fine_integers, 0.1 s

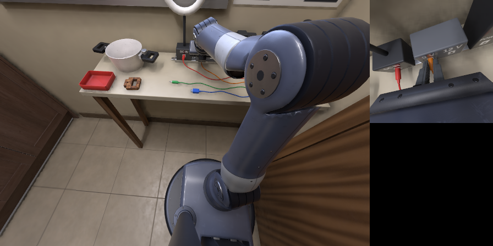R 613 127 853, 66 -1 -75, -2 -100 0, 11. Base. Camera 8 159 1228, 51 4 -86, 8 -100 0
61286,12717,85298,29364,-261,11019,1136,0,0,0

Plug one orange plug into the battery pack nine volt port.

61248,12669,85332,29369,-254,11012,2436,-26,3,1
